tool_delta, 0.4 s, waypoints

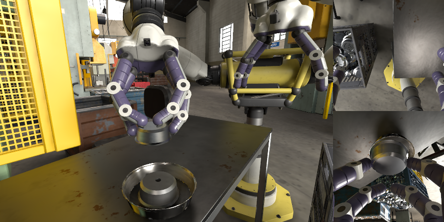R -36 104 356, 4 87 -50, 100 -1 5, 69, tips 29 -46 234, 29 49 235, -29 17 227, -29 -18 228. L 365 42 579, 0 100 0, -72 0 69, 202, tips 29 117 235, 29 -117 235, -29 -117 235, -29 117 235. Camera 257, -1 22 98, 100 3 0

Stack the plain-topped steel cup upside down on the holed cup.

R450511537499498497486t500522495i500468492m500500500r500500500 L500500500500500500500
